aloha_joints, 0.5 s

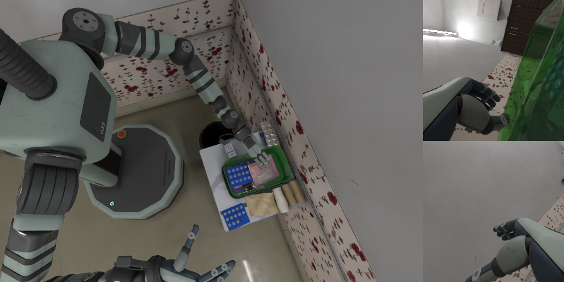R joints 138 129 50 140 8 10 -26, 429 -325 957, 66 74 7, 72 -66 19, 81, tips 13 -10 103, 18 89 104, 3 90 105, -11 90 102. L joints 59 18 79 65 -21 -1 -132, 617 -58 616, 63 -37 -68, -22 75 -62, 25, tips 13 -21 104, 18 -58 105, 3 -58 105, -10 -58 102. Torso joints 533. Camera 431 -283 1495, -1 33 -94, 100 1 -1
[1.035, 0.323, 1.373, 1.141, -0.371, -0.025, -2.298, 0.30, 0.013, -0.021, 0.104, 0.018, -0.058, 0.105, 0.003, -0.058, 0.105, -0.010, -0.058, 0.102, 2.401, 2.256, 0.872, 2.451, 0.148, 0.167, -0.454, 1.00, 0.013, -0.010, 0.103, 0.018, 0.089, 0.104, 0.003, 0.090, 0.105, -0.011, 0.090, 0.102, 0.533]

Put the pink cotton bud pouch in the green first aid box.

[1.083, 0.577, 1.367, 1.592, -0.369, 0.149, -2.373, 0.51, 0.013, -0.011, 0.104, 0.018, -0.068, 0.105, 0.003, -0.068, 0.105, -0.010, -0.069, 0.102, 2.400, 2.256, 0.874, 2.451, 0.149, 0.167, -0.453, 1.00, 0.013, -0.010, 0.103, 0.018, 0.089, 0.104, 0.003, 0.090, 0.105, -0.011, 0.090, 0.102, 0.532]
